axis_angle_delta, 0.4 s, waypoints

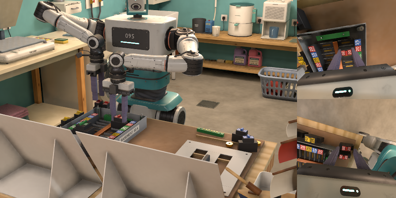R 292 -93 100, 0 0 -100, -99 -13 0, 58. L 439 110 76, 0 0 -100, 0 100 0, 41. Base. Camera 1818 979 749, -83 -44 -34, -46 89 -1

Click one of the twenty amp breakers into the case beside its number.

right position: 0.1 0.0 -0.1; rotation: -0.12 0.99 0.04 0.1
left position: 0.0 0.0 -1.0; rotation: -0.21 0.97 -0.16 0.2; gripper: 3.1
base: 0.0 0.0 0.0
